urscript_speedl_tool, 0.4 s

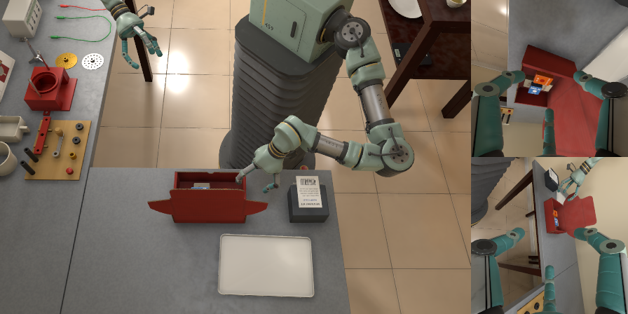R -256 962 893, 55 47 -69, -50 -48 -72, 89, tips 0 -53 147, 45 26 147, -45 26 147. L 95 1086 508, -38 91 -16, 76 21 -61, 88, tips 0 52 147, 45 -26 147, -45 -26 147. Base. Camera 1236, 3 88 47, 100 -4 0

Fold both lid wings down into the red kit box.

speedl(in_tool([-0.001, -0.001, -0.002, 0.00, 0.00, 0.00]), a=5) # right
rq_move(95) # right
set_thumb([0.000, 0.000, 0.000]) # right
set_index([0.000, 0.000, 0.000]) # right
set_middle([0.000, 0.000, 0.000]) # right
speedl(in_tool([0.000, -0.002, 0.000, -0.01, 0.00, 0.00]), a=5) # left
rq_move(95) # left
set_thumb([0.000, 0.000, 0.000]) # left
set_index([0.000, 0.000, 0.000]) # left
set_middle([0.000, 0.000, 0.000]) # left
set_base([0.100, -0.220, 0.620])
